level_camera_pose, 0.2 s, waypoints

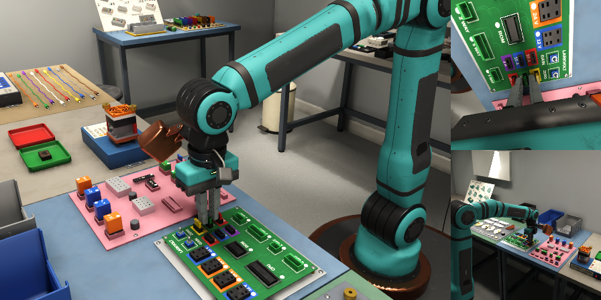R -33 476 668, 0 100 0, -82 0 -57, 14. Camera 512, 0 45 89, 100 0 0
R492619417500600500418500443014

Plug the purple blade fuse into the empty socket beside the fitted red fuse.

R492618417
